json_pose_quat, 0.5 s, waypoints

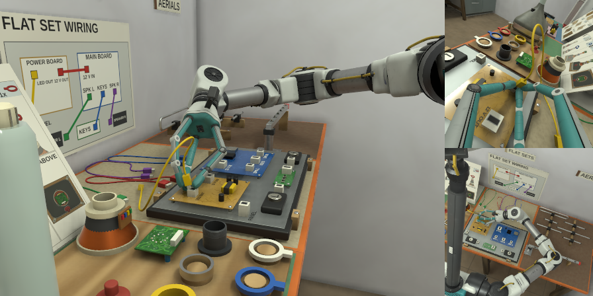R 581 115 792, -18 84 -52, 98 15 -11, 8, tips 0 -13 200, 4 10 200, -6 4 201. Base. Camera 321 669 1042, 32 -90 -29, -94 -33 1
{"arm": {"position": [0.581, 0.115, 0.792], "rotation": [0.402, -0.587, -0.644, -0.284], "gripper": 0.008, "thumb": [0.000, -0.013, 0.200], "index": [0.004, 0.010, 0.200], "middle": [-0.006, 0.004, 0.201]}, "base": [0.000, 0.000, 0.000]}

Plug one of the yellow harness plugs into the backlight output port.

{"arm": {"position": [0.581, 0.116, 0.790], "rotation": [0.401, -0.587, -0.643, -0.284], "gripper": 0.001, "thumb": [0.000, -0.003, 0.198], "index": [0.007, 0.000, 0.200], "middle": [-0.009, 0.006, 0.199]}}
